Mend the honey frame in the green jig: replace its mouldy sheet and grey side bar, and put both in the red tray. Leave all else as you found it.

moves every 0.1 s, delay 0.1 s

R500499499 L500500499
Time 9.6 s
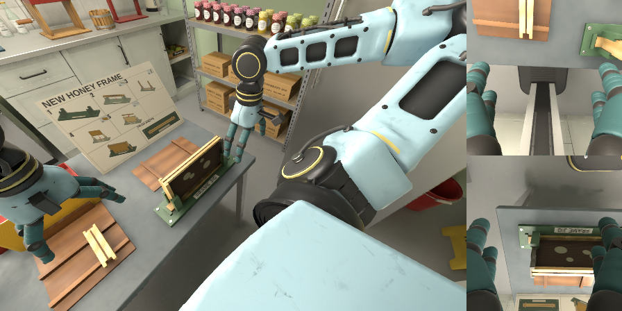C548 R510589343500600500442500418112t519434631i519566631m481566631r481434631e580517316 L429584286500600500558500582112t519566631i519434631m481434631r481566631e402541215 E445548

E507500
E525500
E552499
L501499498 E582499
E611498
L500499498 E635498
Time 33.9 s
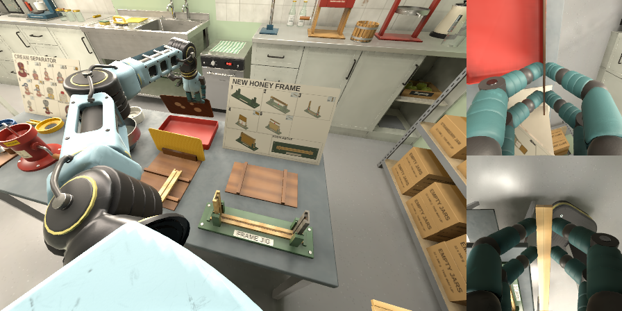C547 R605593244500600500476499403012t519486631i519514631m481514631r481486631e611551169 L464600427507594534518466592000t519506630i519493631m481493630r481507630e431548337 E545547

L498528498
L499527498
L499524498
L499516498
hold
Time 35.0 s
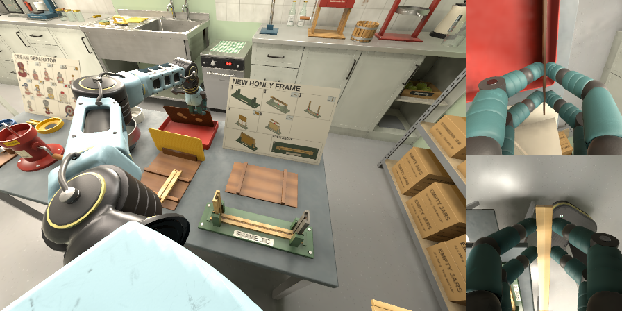C547 R605593244500600499476499403012t519486631i519514631m481514631r481486631e611551169 L463614427507594533519466592000t519507630i519493630m481493630r481507631e431551338 E545547

L499507494497500501500t500503500i500497500m500497500r500503500
L498508493497500501500t500505500i500495500m500495500r500505500
L497509491497500500500t500518500i500482500m500482500r500518500
L497510490497500501500t500523500i500476500m500476500r500524500
L497511489497500501500t500519500i500480500m500480500r500520500
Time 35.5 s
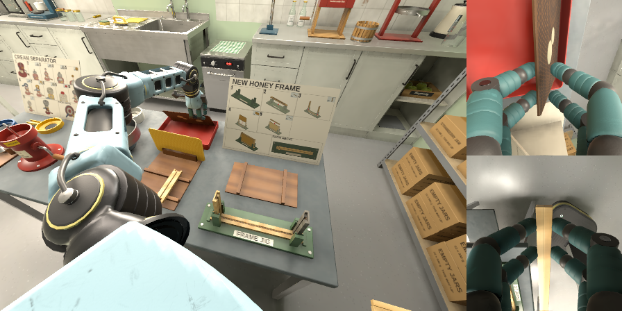C547 R605594244500600499476499403012t519486631i519514631m481514631r481486631e611551169 L463618424506595529519470593019t519518631i519483631m481483631r481517631e432551338 E545547

L498512489497500501500t500510500
L498514489497500500500
L498515489497500500500
L498516489497500500500
L498516489497500501500
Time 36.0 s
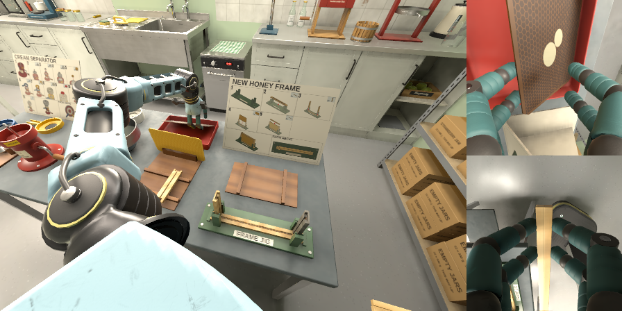C547 R605594244500600500476499403012t519486631i519514631m481514631r481486631e611551169 L462624420505597525519474595050t519533631i519467631m481467631r481533631e430553337 E545547

L498516489497500501500
L498515490497500501500
L498514490497500500500
L498512490496500500500
L498510489
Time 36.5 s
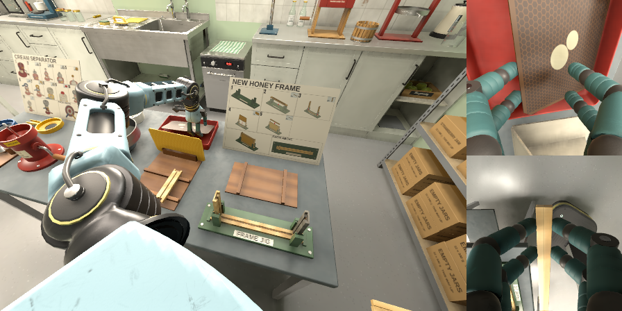C547 R605594244500600500476499403012t519486631i519514631m481514631r481486631e611551169 L461631416504598521520479596050t519533631i519467631m481467631r481533631e430554337 E545547

L498508488497500501500
L498505491
L499502494
hold
hold
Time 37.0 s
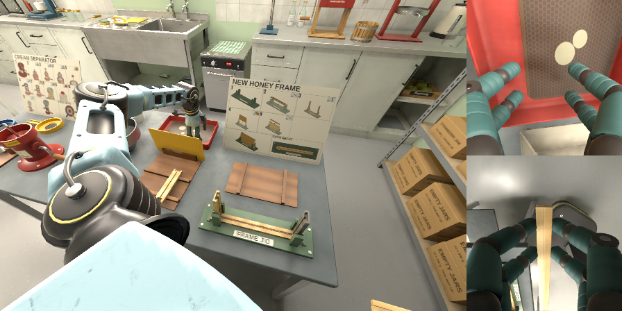C547 R605594244500600500476499403012t519486631i519514631m481514631r481486631e611551169 L461635413504598517520482596050t519533631i519467631m481467631r481533631e429555337 E545547

hold
L499481499
L500463498
L503448493
L507443484499501500500
L513444470498501500500
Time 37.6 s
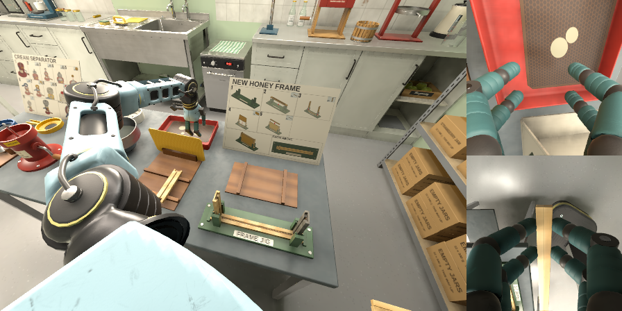C547 R605594244500600499476499403012t519486631i519514631m481514631r481486631e611551169 L461622411504598518520482596050t519533631i519467631m481467631r481533631e424553334 E545547

L519448457497501501500
L523455447
L526461441497500501500
L529471438496501501500
L531480435496501501500
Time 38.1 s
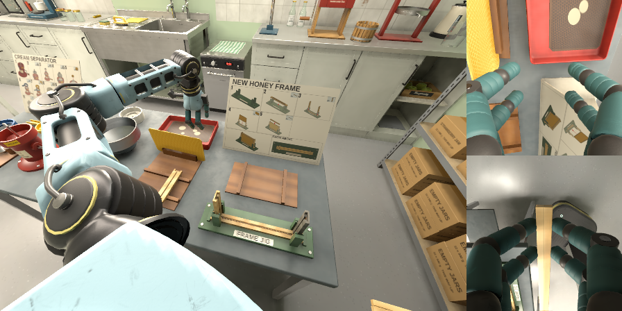C547 R605594244500600499476499403012t519486631i519514631m481514631r481486631e611551169 L470602392503599516521484597050t519533631i519467631m481467631r481533631e416554327 E545547

L534489434496501501500
L535494433496501501500e500502499
L538496434496501500500e505499504
L539497435496501500500
L540498435496501500500
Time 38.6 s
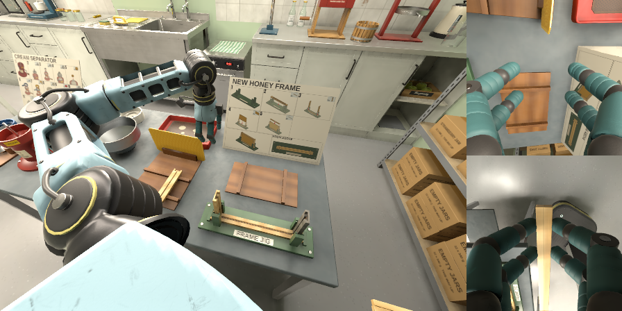C546 R606593245500600499476499403012t519486631i519514631m481514631r481486631e611551169 L484598367502599513522487597050t519533631i519467631m481467631r481533631e415555326 E545547

L540498435495501501500
L542498436e530481521
L544497437496501500500e537475524
L546497440496501500500e546471525
L547498442e555468523
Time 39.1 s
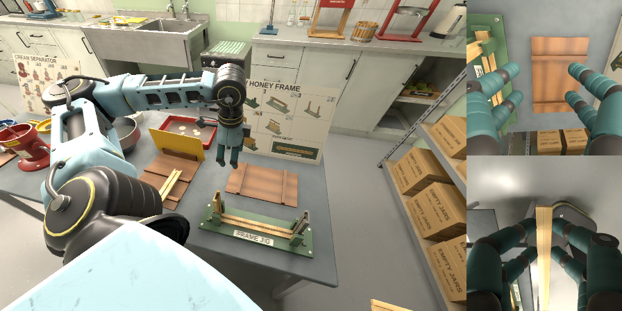C546 R606594245500600499476499403012t519486631i519514631m481514631r481486631e611551169 L504597337501600508523492597050t519533631i519467631m481467631r481533631e429546336 E545547

L549498443496501500500e564469520
L551497444496501500500
L554497446
L556498449496501499500
L559499453496501499500
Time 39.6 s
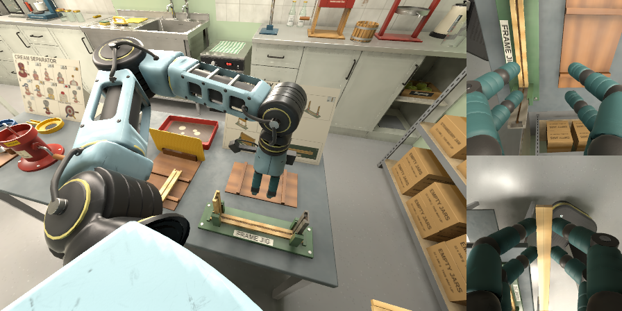C546 R605594245500600499476499403012t519486631i519514631m481514631r481486631e610551169 L526596314500600505524496597050t519533631i519467631m481467631r481533631e460534343 E545547

L560500458496501499500e574489488
L554501466
L545502474497500499500
L527502484
L513501493
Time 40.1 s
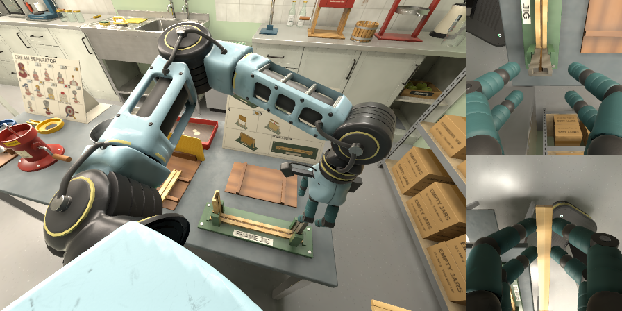C546 R605594244500600500476499403012t519486631i519514631m481514631r481486631e610551170 L547596300499600501525499597050t519533631i519467631m481467631r481533631e482531338 E545547

hold
hold
hold
hold
hold
L498500500
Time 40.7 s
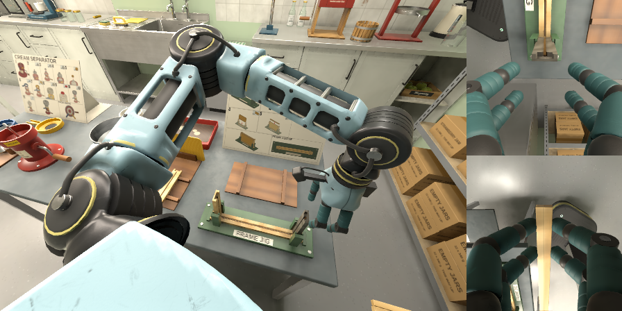C546 R605594244500600500476500403012t519486631i519514631m481514631r481486631e610551169 L551596298500600499525501597050t519533631i519467631m481467631r481533631e486531337 E545547

L497500501
hold
hold
hold
L499511499
L499522499501500500500
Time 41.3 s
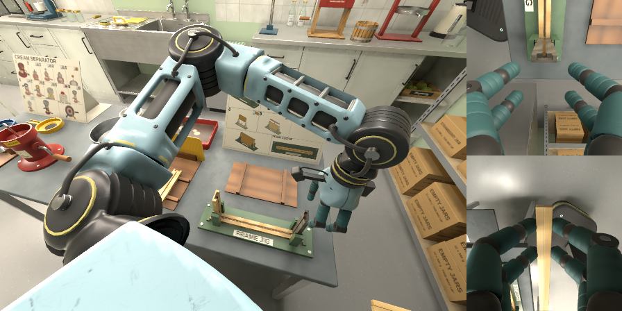C546 R605594244500600500476500403012t519486631i519514631m481514631r481486631e610551169 L550596298500600499525501597050t519533631i519467631m481467631r481533631e485531338 E545547

L499530499
L499529500501500499500
Rm500494498 L498521500
hold
hold
